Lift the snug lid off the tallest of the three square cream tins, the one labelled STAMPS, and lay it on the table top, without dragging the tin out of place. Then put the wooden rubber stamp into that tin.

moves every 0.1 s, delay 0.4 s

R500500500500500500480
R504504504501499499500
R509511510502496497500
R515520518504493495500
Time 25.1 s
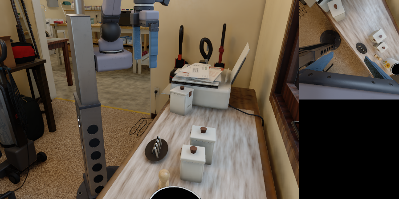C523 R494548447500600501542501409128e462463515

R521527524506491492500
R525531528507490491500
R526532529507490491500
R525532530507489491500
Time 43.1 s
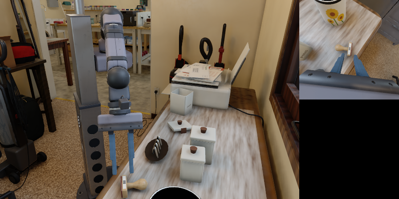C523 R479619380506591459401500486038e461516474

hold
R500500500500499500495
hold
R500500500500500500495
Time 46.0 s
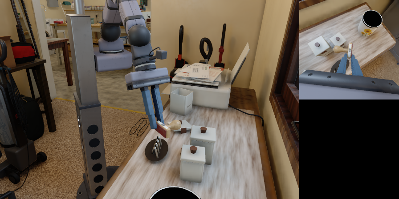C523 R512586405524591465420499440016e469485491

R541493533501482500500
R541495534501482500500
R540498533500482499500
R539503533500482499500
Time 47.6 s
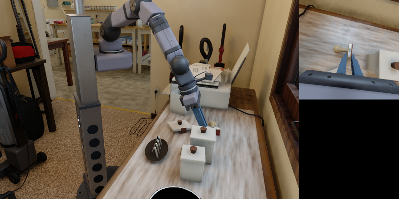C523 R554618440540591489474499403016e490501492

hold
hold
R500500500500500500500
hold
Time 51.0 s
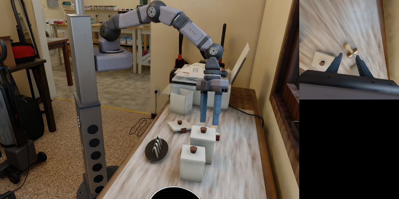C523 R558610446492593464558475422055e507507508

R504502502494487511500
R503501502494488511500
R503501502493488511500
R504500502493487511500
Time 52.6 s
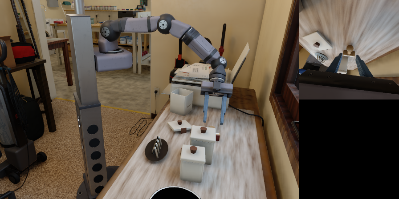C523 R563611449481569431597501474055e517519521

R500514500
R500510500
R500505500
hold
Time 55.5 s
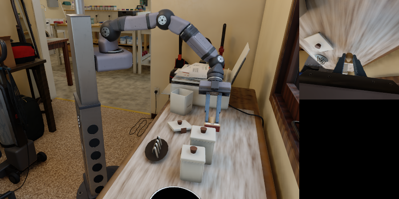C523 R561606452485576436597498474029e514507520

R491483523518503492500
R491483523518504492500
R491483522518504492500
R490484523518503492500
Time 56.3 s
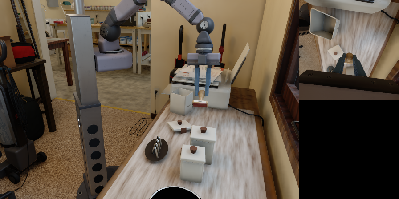C523 R552587471502599483592492461029e494479518

R491485523518503492500
R491488523518503491500
R491491523518503491500
R491494523517503492500
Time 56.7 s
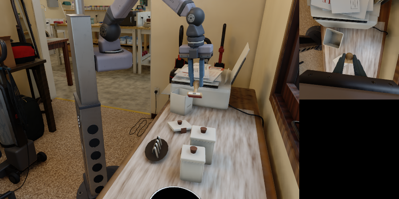C523 R548579481513599508589492454029e485473517

R491498524517503492500
R491501524517503492500
R490504522516503492500
R491506520515503493500
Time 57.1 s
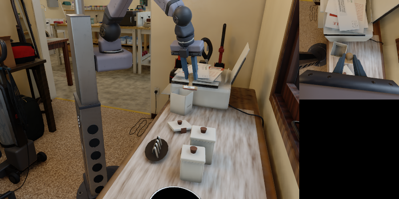C523 R544575491526591533585494448029e479470514

R493506516512502495500
R495504511508501497500
hold
R499501502
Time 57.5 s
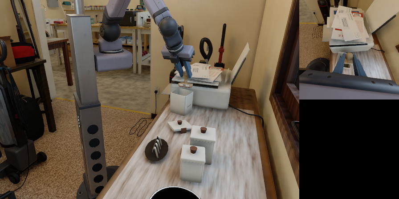C523 R540577501538576552582498443029e476472510

R500500500500500500500
R500500500
R500502500
R501511501
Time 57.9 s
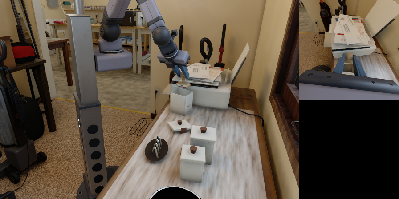C523 R539578504541571557581500442029e476473508

R502521502499500501500
R503532502497500502500
R503539502495500503500
R502541502494501504500
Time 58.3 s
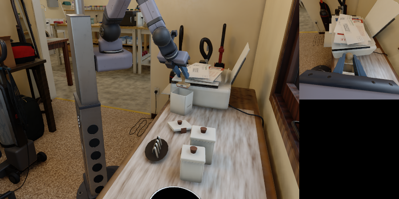C523 R539580504541571557581500442029e477474507

R502539502494501504500
R501531502496500503500
R501524501497500502500
R501517500
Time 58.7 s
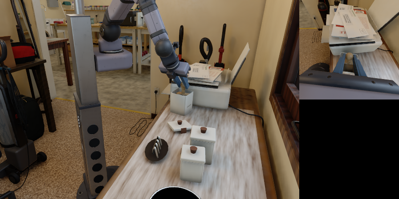C523 R540596506538576552581500442029e483480504

R500511500
R500506500
hold
hold
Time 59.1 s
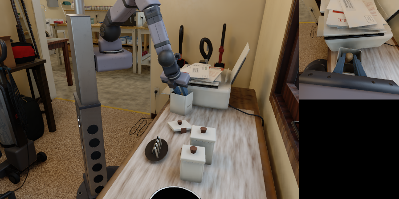C523 R540608506535580549581500442029e487485502

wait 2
R500501499
R500502499
R500503500
R500500500
hold
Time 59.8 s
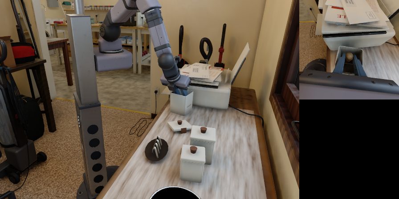C523 R540609506535580549581500441029e488486501

hold
hold
hold
hold
R500500501500500500510
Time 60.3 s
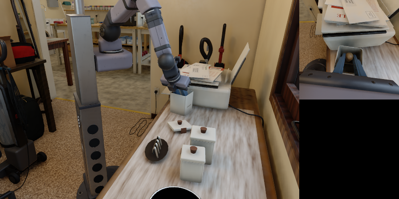C523 R540609506535580549581500441029e488487501

R500500501500500500507
R500500500
hold
hold
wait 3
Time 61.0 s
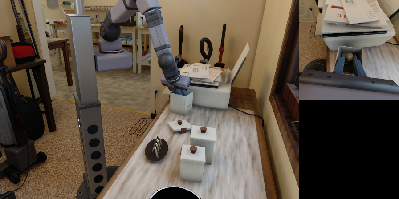C523 R540609506535580549581500442030e488487501

R500498500
R499488500
R499476501
R500462501
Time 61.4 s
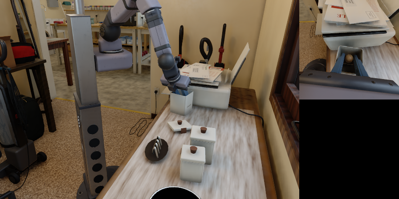C523 R540609506535580549581500441036e488487501

R499452501500500501540
R492450505500500501540
R484453509500499500540
R474464514501499500540
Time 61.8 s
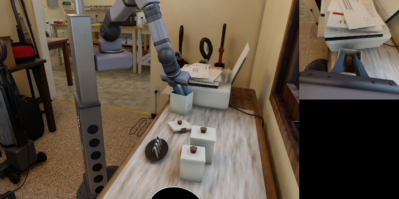C523 R540599506536580548581499441036e484480505

R468476517501500500540
R472484515500500500516
R481490510
R491496505
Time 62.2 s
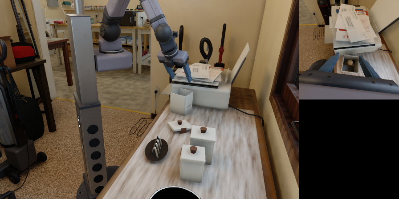C523 R534579510535580548581500441112e473467516

R498499501
hold
hold
hold
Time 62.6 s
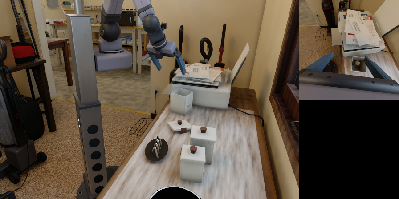C523 R525574514536580548581499441128e466462522

hold
hold
hold
hold
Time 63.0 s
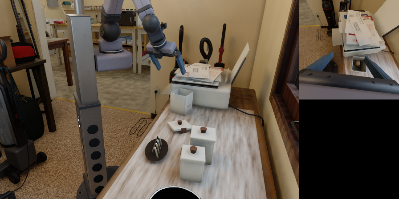C523 R525574514535580548581500441128e466462522

hold
hold
hold
hold
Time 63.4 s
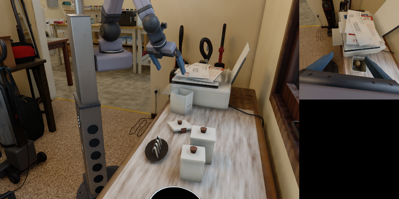C523 R525574514535580548581500441128e466462522

hold
hold
hold
hold
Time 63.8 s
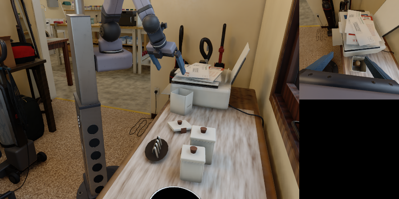C523 R525574514535580548581500441128e466462522

done
